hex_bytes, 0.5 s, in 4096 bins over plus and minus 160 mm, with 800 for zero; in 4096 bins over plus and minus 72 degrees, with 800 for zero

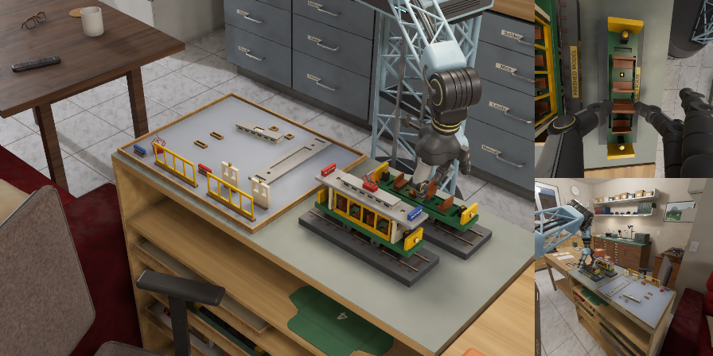R 350 984 1380, -4 98 20, 70 -12 71, 32, tips 0 -29 175, 30 99 175, 0 26 178, -30 99 175. Camera 1957, -1 57 82, 100 2 0

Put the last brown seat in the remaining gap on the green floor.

7D87DE8778097E37FFE2C800800800800800800800800800800800800
